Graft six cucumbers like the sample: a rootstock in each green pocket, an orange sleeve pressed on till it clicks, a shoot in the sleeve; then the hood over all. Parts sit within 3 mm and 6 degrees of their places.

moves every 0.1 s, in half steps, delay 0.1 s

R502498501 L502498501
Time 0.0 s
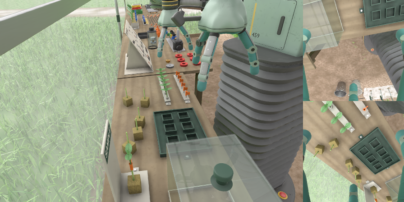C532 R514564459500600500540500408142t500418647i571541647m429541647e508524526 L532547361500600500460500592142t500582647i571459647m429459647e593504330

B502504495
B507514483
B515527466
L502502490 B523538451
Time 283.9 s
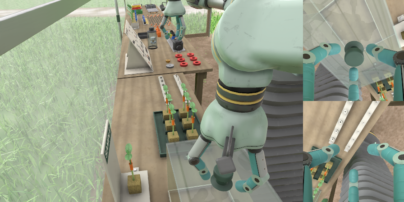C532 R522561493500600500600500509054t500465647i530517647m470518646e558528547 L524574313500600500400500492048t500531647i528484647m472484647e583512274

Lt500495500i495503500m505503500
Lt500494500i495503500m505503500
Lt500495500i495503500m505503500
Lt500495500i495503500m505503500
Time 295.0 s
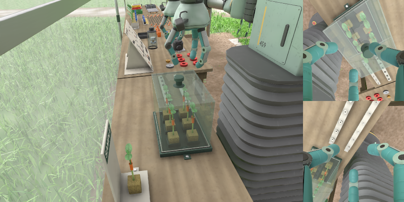C532 R521561494500600500600500509054t500465647i530517647m470518646e558528547 L521551393499600501400499494060t500538647i533481647m467481647e540485324

hold
hold
hold
hold
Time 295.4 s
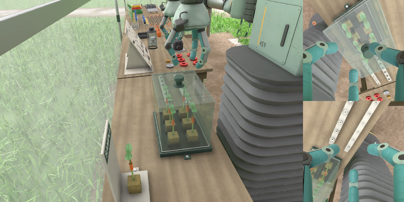C532 R521561494500600500600500508054t500465647i530517647m470518646e558528547 L521552393499600501400499494060t500538647i533481647m467481647e540485324

hold
hold
hold
hold
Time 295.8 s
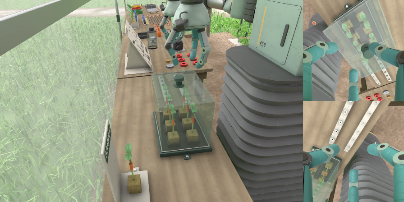C532 R521561494500600500600500508054t500465647i530517647m470518646e558528547 L521552393499600501400499494060t500538647i533481647m467481647e540485324

done
